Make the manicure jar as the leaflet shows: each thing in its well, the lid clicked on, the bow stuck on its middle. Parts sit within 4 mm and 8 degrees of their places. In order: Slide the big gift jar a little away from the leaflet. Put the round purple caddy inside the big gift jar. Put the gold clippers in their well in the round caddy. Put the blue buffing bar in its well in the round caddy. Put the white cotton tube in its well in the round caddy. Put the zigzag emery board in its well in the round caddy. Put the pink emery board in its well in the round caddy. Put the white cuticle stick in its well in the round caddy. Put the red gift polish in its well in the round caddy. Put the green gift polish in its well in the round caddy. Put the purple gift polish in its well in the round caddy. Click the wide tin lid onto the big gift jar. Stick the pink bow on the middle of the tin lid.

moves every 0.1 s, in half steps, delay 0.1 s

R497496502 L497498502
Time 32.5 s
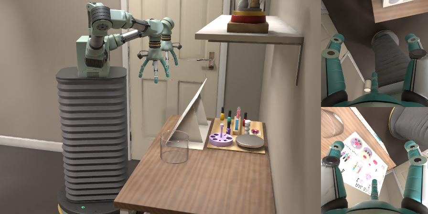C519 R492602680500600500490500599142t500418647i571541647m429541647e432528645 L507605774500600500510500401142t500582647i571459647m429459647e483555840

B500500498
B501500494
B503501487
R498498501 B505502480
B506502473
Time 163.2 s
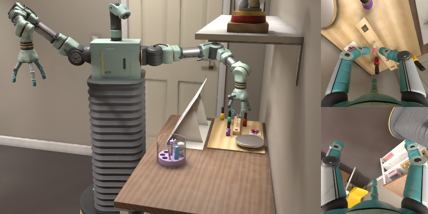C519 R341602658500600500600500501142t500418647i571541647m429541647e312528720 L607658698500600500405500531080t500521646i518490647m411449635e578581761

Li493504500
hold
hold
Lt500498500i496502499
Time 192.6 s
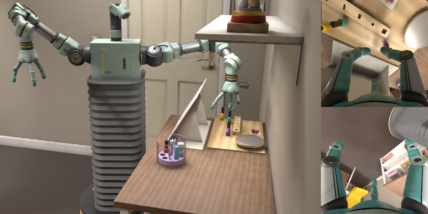C519 R341602658500600500600500501142t500418647i571541647m429541647e312528720 L594647698500600500571500429082t500525646i517490647m411449635e575566765

L523512631e461480588
L521530615
L514544580
L508548547
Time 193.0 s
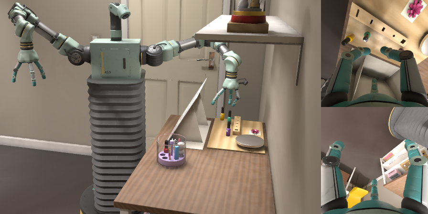C519 R341602658500600500600500501142t500418647i571541647m429541647e312528720 L598650719500600500571500429082t500525646i517490647m411449635e569563778

L502534519
L500518507
hold
hold
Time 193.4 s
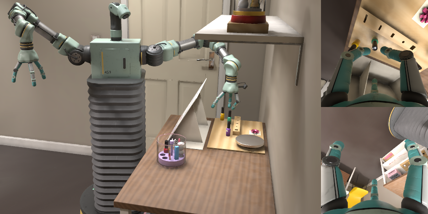C519 R341602657500600500600500501142t500418647i571541647m429541647e312528720 L598656723499600500571501429082t500525646i517490647m411449635e570565778

hold
hold
Lt500498500i503499500
hold
hold
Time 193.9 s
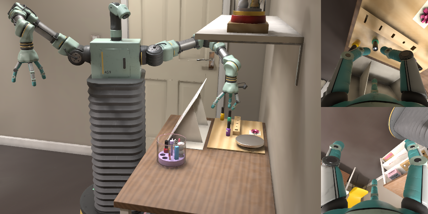C519 R341602658500600500600500501142t500418647i571541647m429541647e312528720 L598656723500600500571501429082t500524646i518490647m411449635e570565778

hold
hold
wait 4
L494508499
L493520498499500498500
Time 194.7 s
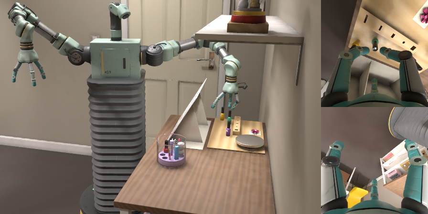C519 R341602658500600500600500501142t500418647i571541647m429541647e312528720 L598656723500600501571501429082t500523646i519489647m411449635e570565778

L493530498
L496528498
L497520500
L498508501
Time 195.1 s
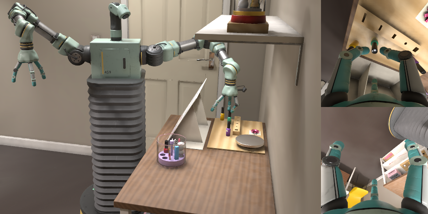C519 R341602658500600500600500501142t500418647i571541647m429541647e312528720 L598661722500600500571500429082t500523646i519489647m411449635e571567777

hold
hold
Lt500493500i494503500
hold
Lt500494500i495503500
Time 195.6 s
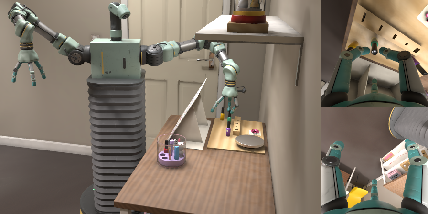C519 R341602658500600500600500501142t500418647i571541647m429541647e312528720 L598661722500600500571500429076t500518646i516491647m411449635e571567777

hold
Lt500498500i497502499
Lt500497500i496503499
Lt500496500i495504498
Lt500496499i495505497
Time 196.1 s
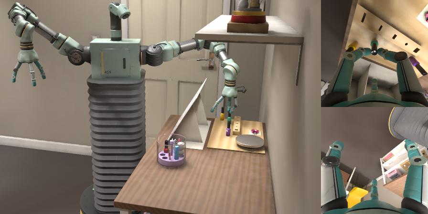C519 R341602658500600500600500501142t500418647i571541647m429541647e312528720 L598661722500600500571500429074t500516647i514491647m411449635e571567777

Lt500496498i495506497
Lt500496497i495507496
hold
hold
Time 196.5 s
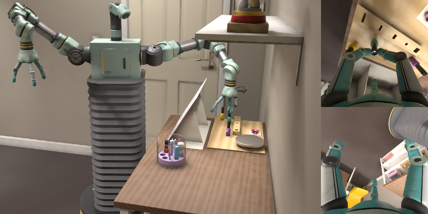C519 R341602658500600500600500501142t500418647i571541647m429541647e312528720 L598661722500600500571500429073t500515647i513492647m411449635e571567777

hold
hold
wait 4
L498472501
L498444501e488482514
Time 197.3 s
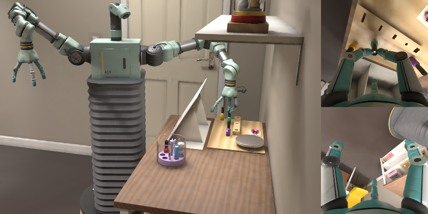C519 R341602658500600500600500501142t500418647i571541647m429541647e312528720 L598661722500600500571500429073t500516646i513492646m411449635e571567777

L498408501e480466523
L496382501
L496366495
L495368484
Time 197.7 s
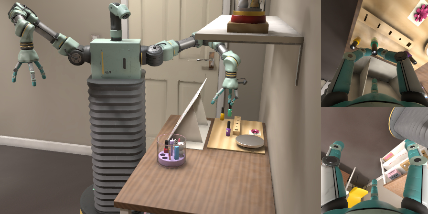C519 R341602658500600500600500501142t500418647i571541647m429541647e312528720 L598643722501600500571500429073t500516646i513492646m411449635e567559780

L491398446
L488436406e526490439
L485470375498502501500e546516412
L484488364498504501500e550530398
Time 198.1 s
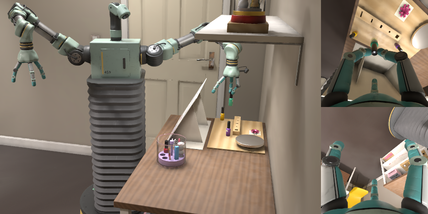C519 R341602658500600500600500501142t500418647i571541647m429541647e312528720 L596630709500600500571500429073t500516646i513492646m411449635e570555772

L484496361500504500500e549538389
L482498362500504500500e545548385
L481498361500504500500
L480496362499506498500
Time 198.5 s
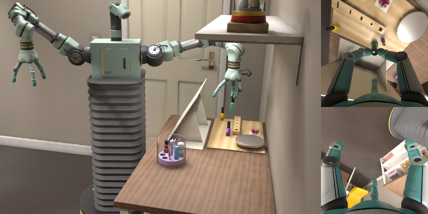C519 R341602657500600500600500501142t500418647i571541647m429541647e312528720 L594630685500600500569500427073t500516646i513492646m411449635e577563753

L478498373499506498500e527596381
L475500385e519624384
L472500395498504501500e507644381
L464498394e491628370
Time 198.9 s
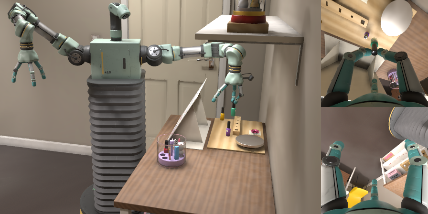C519 R341602657500600500600500501142t500418647i571541647m429541647e312528720 L590630664500600500566500425073t500516646i513492646m411449635e581581733

L453496390498504501500
L437494385499506498500
L424494384500506497500e465520376
L410494390500506497500e463498390
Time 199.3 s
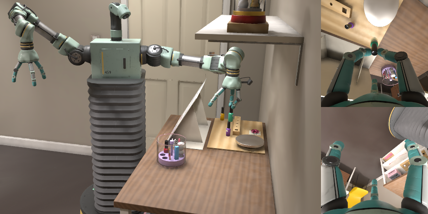C519 R341602657500600500600500501142t500418647i571541647m429541647e312528720 L581630645499600500564500423073t500516646i513492646m411449635e577594711

L402494399499506498500e462486398
L393494410499506498500e460484405
L386496421499506498500e459482413
L376496431500506500500e457480422
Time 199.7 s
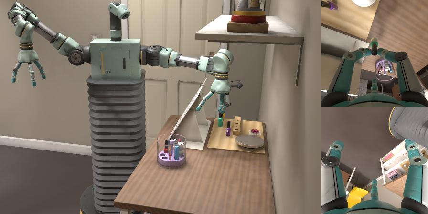C519 R341602658500600500600500501142t500418647i571541647m429541647e312528720 L564630628500600500561500421073t500516646i513492646m411449635e571591695

L371496440498506501500e457474425
L367496448498506501500e454476427
L366496457498506501500e451484429
L364496461500506500500e444486427
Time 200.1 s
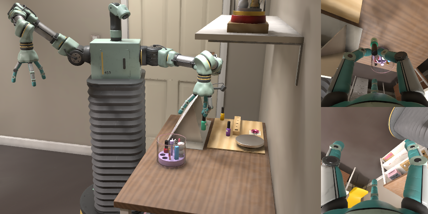C519 R341602658500600500600500501142t500418647i571541647m429541647e312528720 L542630618500600500559500419073t500516646i513492646m411449635e563587683

L362496462500506500500e437490425
L362498462
L365496462498504501500
L371496463498504501500
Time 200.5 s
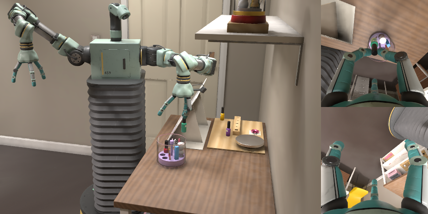C519 R341602658500600500600500501142t500418647i571541647m429541647e312528720 L519630611501600500556500417073t500516646i513492646m411449635e552586671

L382498467
L411510475
L442520487
L472518494
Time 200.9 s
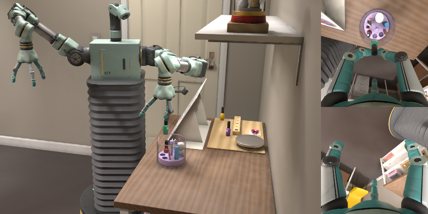C519 R341602657500600500600500501142t500418647i571541647m429541647e312528721 L502631606501600500555500417073t500516646i513492646m411449635e542587662

L490508500
hold
hold
hold
hold
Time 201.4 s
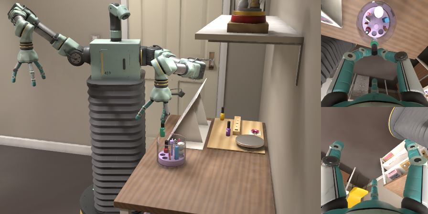C519 R341602658500600500600500501142t500418647i571541647m429541647e312528721 L500633606500600500555500417073t500516646i513492646m411449635e541588662

hold
L502498503
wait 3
L501522504499500498500
L501550504497500500500
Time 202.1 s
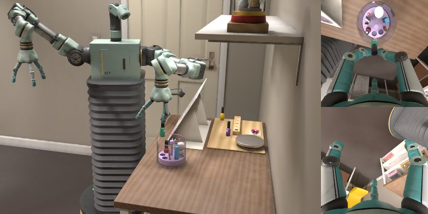C519 R341602658500600500600500501142t500418647i571541647m429541647e312528721 L500633606500600500555499417073t500516646i513492646m411449635e541589662

L501584504497500500500
L501600502497500500500
L501594502
L501574502
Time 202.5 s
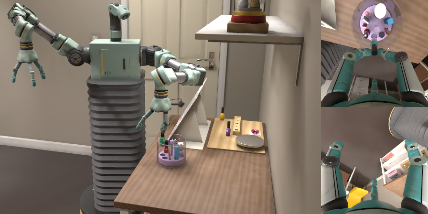C519 R341602658500600500600500501142t500418647i571541647m429541647e312528721 L500649606501600498555498417073t500516646i513492646m411449635e542598663

L500542503
hold
hold
hold
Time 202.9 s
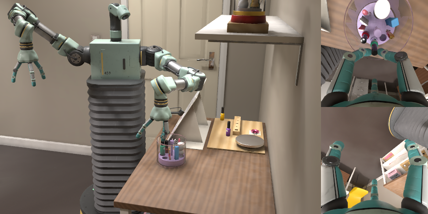C519 R341602658500600500600500501142t500418647i571541647m429541647e312528721 L500654606501600498555498417073t500516646i513492646m411449635e541602664

hold
L501500502
hold
L501502502
L500504503
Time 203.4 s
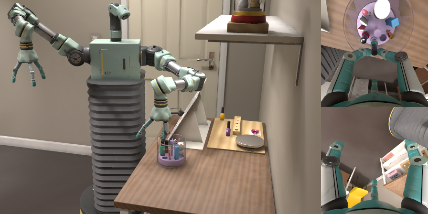C519 R341602657500600500600500501142t500418647i571541647m429541647e312528721 L500655606501600498555498417073t500516646i513492646m411449635e541602664

L501508504
L501508504
L501510502
L501510502
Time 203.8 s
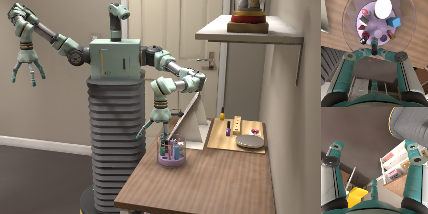C519 R341602658500600500600500501142t500418647i571541647m429541647e312528721 L500656606501600498555498417073t500516646i513492646m411449635e541603664

L501510502
L500510503
L500510503
L500510503
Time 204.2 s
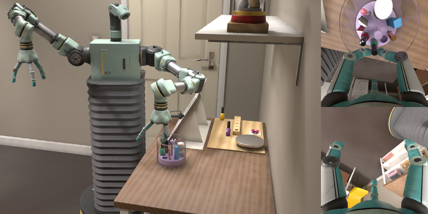C519 R341602657500600500600500501142t500418647i571541647m429541647e312528721 L500658606501600498555498417073t500516646i513492646m411449635e541604664

L501508504
L502506503
hold
hold
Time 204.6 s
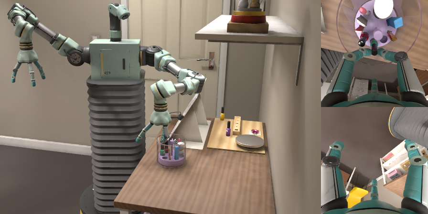C519 R341602658500600500600500501142t500418647i571541647m429541647e312528721 L500659606501600498555498417073t500516646i513492646m411449635e541605665

hold
Lt500509500i504498500
Lt500510499i507496500
Lt500508498i506496499
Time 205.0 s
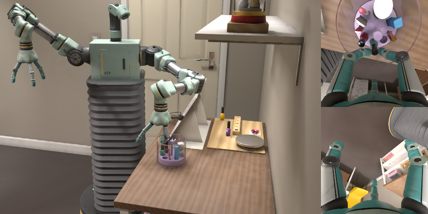C519 R340602658500600500600500501142t500418647i571541647m429541647e312528721 L500659606501600498555498417079t500522646i515491646m411449635e541605665

Lt500505500i504498500
Lt500501501i500501501
Lt500499501i498502501
Lt500498501
hold
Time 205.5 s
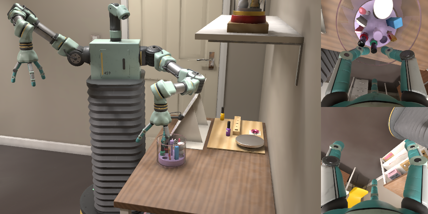C519 R340602657500600500600500501142t500418647i571541647m429541647e312528721 L500659606501600498555498417083t500525646i517490647m411449635e541605665

hold
hold
L502482506
L505460506
L520430507
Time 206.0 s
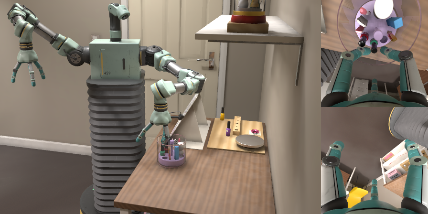C519 R341602658500600500600500501142t500418647i571541647m429541647e312528721 L500657606501600498555498417081t500524647i516490646m411449635e541604664

L543416510
L579432517500494500500
L609458524500486500500
L630482528501478502500
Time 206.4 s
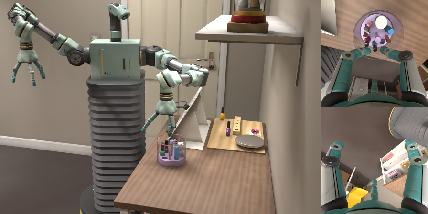C519 R341602657500600500600500501142t500418647i571541647m429541647e312528721 L511646608501600498558498418081t500524647i516490646m411449635e549596669

L639494530501474502500
L640498531501470502500
L640498534501468502500
L636498542501466502500
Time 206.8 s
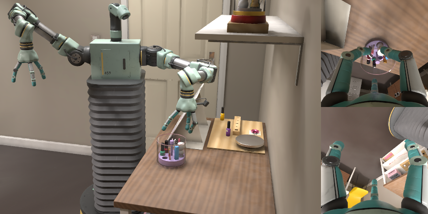C519 R341602658500600500600500501142t500418647i571541647m429541647e312528721 L535646613500600499570499429081t500524647i516490646m411449635e560595679

L631498553500466500500
L624498566502468499500
L618498578502468499500
L609496590502470499500
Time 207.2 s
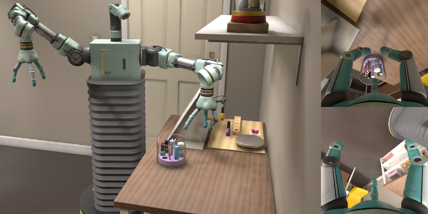C519 R341602658500600500600500501142t500418647i571541647m429541647e312528721 L556646623500600499583500444081t500524647i516490646m411449635e569594692

L601496602500474500500
L587496613500482500500
L577498620
L566498626
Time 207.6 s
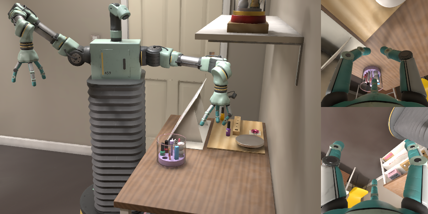C519 R341602658500600500600500501142t500418647i571541647m429541647e312528720 L572646641500600499589500454081t500524647i516490646m411449635e577591711

L559498629500498500500
L556496631
L553498631
L548512622
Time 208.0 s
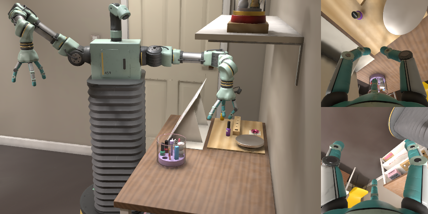C519 R341602658500600500600500501142t500418647i571541647m429541647e312528720 L582646662500600499589499455081t500524647i516490646m411449635e581585733

L542530607e497452585
L529544574
L516546543
L506534518
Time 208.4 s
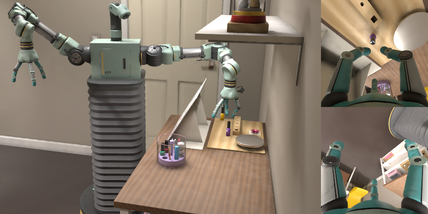C519 R341602658500600500600500501142t500418647i571541647m429541647e312528720 L588652676500600499589500455081t500524647i516490646m411449635e581578745

hold
hold
hold
hold
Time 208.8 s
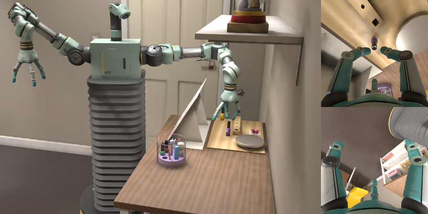C519 R341602657500600500600500501142t500418647i571541647m429541647e312528720 L589655677500600500589500455081t500524647i516490646m411449635e581578745

hold
hold
L497496500
L494496499
hold
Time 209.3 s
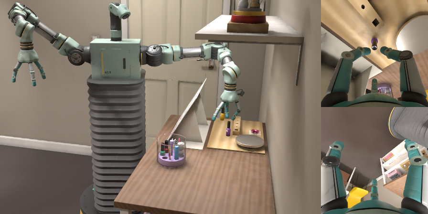C519 R341602658500600500600500501142t500418647i571541647m429541647e312528720 L589655677500600500589500455081t500524647i516490646m411449635e581578745

hold
hold
Lt500498500i503498500
L500498503
hold
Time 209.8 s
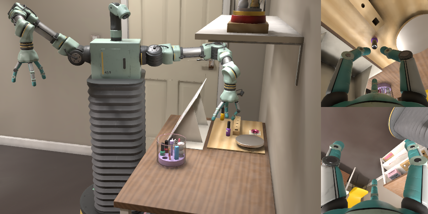C519 R341602658500600500600500501142t500418647i571541647m429541647e312528720 L588655677500600499589500455081t500523647i518490646m411449635e581578745

hold
Li501500500
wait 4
L498512501
L498526501
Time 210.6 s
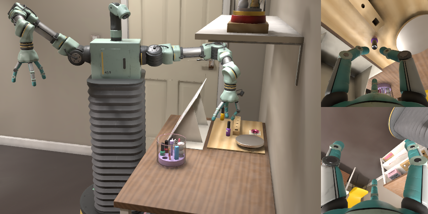C519 R341602658500600500600500501142t500418647i571541647m429541647e312528720 L588655677500600499589500455082t500523647i520489647m411449635e581578745

L498536501
L498532501
L497520502
L497510502
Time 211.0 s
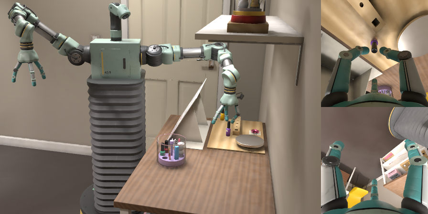C519 R341602658500600500600500501142t500418647i571541647m429541647e312528720 L588661677500600500589500455082t500523647i520489647m411449635e581579744

hold
L498498501500500500500
hold
hold
Lt500493500i494504500
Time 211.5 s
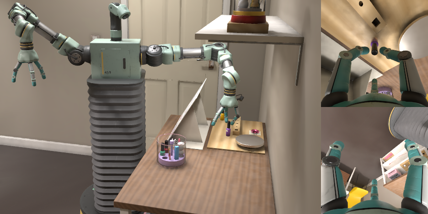C519 R341602658500600500600500501142t500418647i571541647m429541647e312528720 L588662677500600500589500455082t500523647i520489647m411449635e581580743

hold
hold
Li497501500
Lt500497499i496502499
